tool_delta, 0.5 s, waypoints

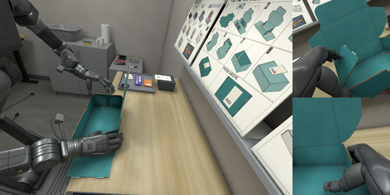R -95 467 391, 25 58 78, 96 -27 -11, 82, tips 30 2 125, 20 100 125, 4 97 125, -12 94 121, -26 96 107. L -177 400 588, 43 83 -35, -88 48 5, 96, tips 15 13 122, 20 -98 126, 4 -105 125, -12 -107 121, -28 -104 103. Base. Camera 1303, 7 55 83, 99 -13 0

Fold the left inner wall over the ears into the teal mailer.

R493494506501498499505t485495500i501498501m500500500r499499500l499499501 L505507513471492512480t501490503i502506501m500502500r500503500l500502501 B500500500
